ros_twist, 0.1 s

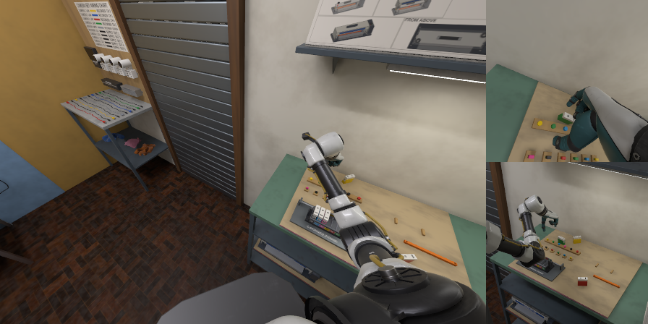R 466 -548 124, -1 0 -100, 40 -92 -1, 45, tips 15 6 124, 15 87 125, 7 43 75, -10 40 66, -22 39 59. Base. Camera 76 -30 665, 69 -22 -69, -31 -95 0

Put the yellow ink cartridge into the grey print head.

twist: {linear: {x: -0.084, y: -0.304, z: -0.005}, angular: {x: -0.02, y: -0.07, z: -0.89}}
gripper: {position: 0.044}
thumb: {thumb_x: 0.000, thumb_y: 0.000, thumb_z: 0.000}
index: {index_x: 0.000, index_y: 0.000, index_z: 0.000}
middle: {middle_x: 0.000, middle_y: 0.000, middle_z: 0.000}
ring: {ring_x: 0.000, ring_y: 0.000, ring_z: 0.000}
little: {little_x: 0.000, little_y: 0.000, little_z: 0.000}
cmd_vel: {linear: {x: 0.000, y: 0.000}, angular: {z: 0.00}}
